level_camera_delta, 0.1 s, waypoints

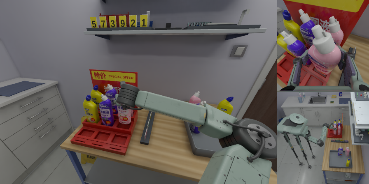R -87 324 510, -21 59 78, 97 0 26, 74. Base. Camera 556, 0 46 89, 100 0 0

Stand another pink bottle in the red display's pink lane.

R492516499500496500486 B500500500
